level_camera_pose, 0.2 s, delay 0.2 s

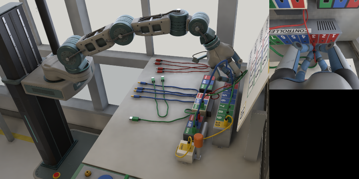R 316 644 899, 51 84 -17, 81 -41 42, 6, tips 0 -17 156, 17 0 157, 0 8 153, -8 0 152. Base. Camera 1634, -7 59 81, 99 12 0
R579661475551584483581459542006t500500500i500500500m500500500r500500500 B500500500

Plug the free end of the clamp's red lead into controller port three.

R580663474551584484581459542000t500524485i462500472m500471477r527500479
